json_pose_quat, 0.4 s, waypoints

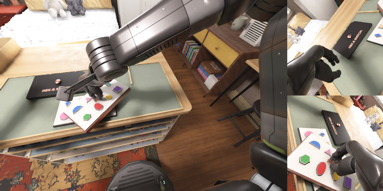R 427 92 78, 0 -1 -100, 73 68 -1, 5, tips 15 37 124, 24 56 126, 6 57 125, -10 43 56, -22 42 51. L 466 439 143, 1 0 -100, -91 42 -1, 19, tips 15 -30 124, 23 -64 126, 6 -64 125, -10 -40 66, -22 -40 59. Base. Camera 153 -14 415, 58 -16 -80, -22 -98 4
{"right": {"position": [0.427, 0.092, 0.078], "rotation": [0.002, 0.400, 0.916, -0.004], "gripper": 0.005, "thumb": [0.015, 0.037, 0.124], "index": [0.024, 0.056, 0.126], "middle": [0.006, 0.057, 0.125], "ring": [-0.010, 0.043, 0.056], "little": [-0.022, 0.042, 0.051]}, "left": {"position": [0.466, 0.439, 0.143], "rotation": [0.002, -0.537, 0.844, -0.002], "gripper": 0.019, "thumb": [0.015, -0.030, 0.124], "index": [0.023, -0.064, 0.126], "middle": [0.006, -0.064, 0.125], "ring": [-0.010, -0.040, 0.066], "little": [-0.022, -0.040, 0.059]}, "base": [0.000, 0.000, 0.000]}

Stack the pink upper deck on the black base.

{"right": {"position": [0.427, 0.129, 0.078], "rotation": [-0.001, 0.606, 0.796, -0.002], "gripper": 0.000, "thumb": [0.019, 0.057, 0.116], "index": [0.021, 0.043, 0.121], "middle": [0.005, 0.048, 0.121], "ring": [-0.010, 0.044, 0.055]}, "left": {"little": [-0.021, -0.040, 0.059]}}
